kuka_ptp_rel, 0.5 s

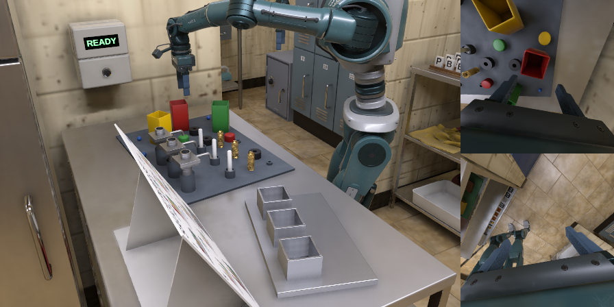R joints -4 102 5 124 100 -84 34, 332 -380 1088, 0 0 -100, 0 -100 0, 110. L joints 102 9 -123 52 120 -75 67, 602 113 1031, -1 1 -100, 54 -84 -1, 78. Torso joints 486. Base. Camera 102 1427 1475, 22 -87 -45, -97 -24 -2

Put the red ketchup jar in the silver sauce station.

R: PTP_REL {A1 0.12, A2 -0.08, A3 -0.10, A4 0.00, A5 -0.05, A6 -0.05, A7 -0.02}
L: PTP_REL {A1 -6.25, A2 0.45, A3 0.70, A4 -5.73, A5 -2.35, A6 2.80, A7 -6.27}
